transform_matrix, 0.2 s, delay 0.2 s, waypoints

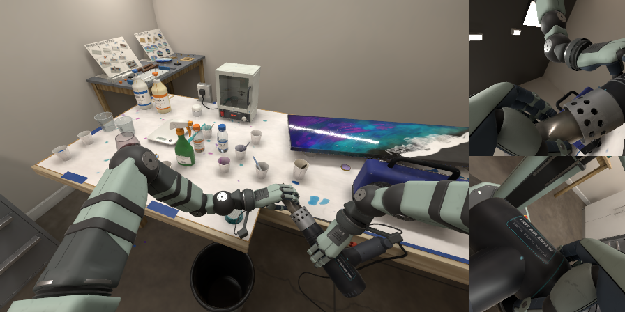R 443 -138 917, 22 2 -98, -81 57 -17, 59, tips 18 5 104, 20 83 106, 3 71 105, -12 67 104. L 521 -27 988, 36 -76 -54, -18 51 -84, 31, tips 11 -13 104, 17 -55 105, 3 -57 106, -10 -57 102. Base. Head 18 40. Camera 138 26 1468, 73 24 -65, 31 -95 0
right matrix: -0.548 -0.807 0.219 0.443 -0.825 0.565 0.019 -0.138 -0.139 -0.171 -0.975 0.917; gripper: 0.059; thumb: 0.018 0.005 0.104; index: 0.020 0.083 0.106; middle: 0.003 0.071 0.105; ring: -0.012 0.067 0.104
left matrix: -0.916 -0.178 0.359 0.521 -0.398 0.510 -0.762 -0.027 -0.047 -0.841 -0.538 0.988; gripper: 0.031; thumb: 0.011 -0.013 0.104; index: 0.017 -0.055 0.105; middle: 0.003 -0.057 0.106; ring: -0.010 -0.057 0.102
base: 0.000 0.000 0.000
head: 0.312 0.698

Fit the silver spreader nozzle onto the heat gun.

right matrix: -0.553 -0.804 0.219 0.446 -0.823 0.569 0.010 -0.135 -0.133 -0.175 -0.976 0.922; gripper: 0.043; thumb: 0.017 0.056 0.087; index: 0.017 0.057 0.108; middle: 0.004 0.059 0.102; ring: -0.011 0.060 0.102
left matrix: -0.917 -0.172 0.361 0.513 -0.396 0.520 -0.757 -0.035 -0.058 -0.837 -0.545 0.984; gripper: 0.016; thumb: 0.016 -0.048 0.093; index: 0.017 -0.036 0.098; middle: 0.004 -0.047 0.102; ring: -0.010 -0.052 0.101
base: 0.000 0.000 -0.001
